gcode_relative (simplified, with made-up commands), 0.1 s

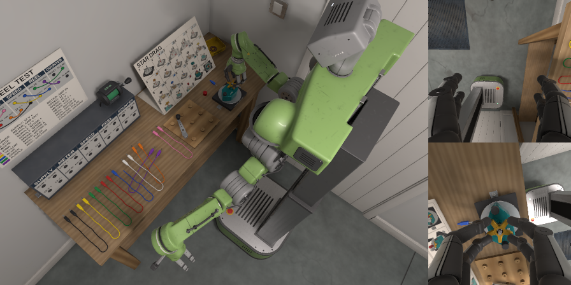R 462 -229 117, 0 1 -100, -98 22 0, 27, tips 18 -21 147, 18 21 147, -18 22 147, -18 -22 147. L 151 567 152, 1 -1 -100, 100 0 1, 126, tips 18 74 147, 18 -74 147, -18 -74 147, -18 74 147. Base. Camera -26 639 1309, 26 -39 -88, -79 -62 4

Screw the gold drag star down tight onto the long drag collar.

T1 G91 G1 X2.1 Y0.6 Z0.2 A0.0 B0.1 C12.0 S26.8
